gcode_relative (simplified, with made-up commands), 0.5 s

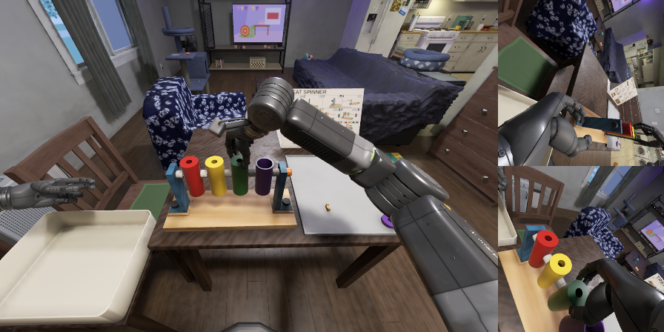R 521 31 250, -1 0 -100, 85 53 -1, 44, tips 14 16 124, 24 75 125, 6 74 125, -10 43 55, -22 42 50. L 462 473 200, 1 -100 0, -82 -1 57, 34, tips 15 -22 124, 23 -72 126, 6 -72 125, -10 -40 66, -21 -39 59. Base. Head 0 36. Camera 128 3 579, 74 0 -67, 0 -100 0

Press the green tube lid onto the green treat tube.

T1 G91 G1 X-0.1 Y0.0 Z-2.2 A0.0 B0.0 C0.0 S48.1
T1 M100 (thumb) -3.8 -34.7 9.1
T1 M100 (index) 2.0 18.6 4.2
T1 M100 (middle) 0.0 17.4 5.2
T2 G91 G1 X0.0 Y0.0 Z0.0 A0.0 B0.0 C0.0 S34.2
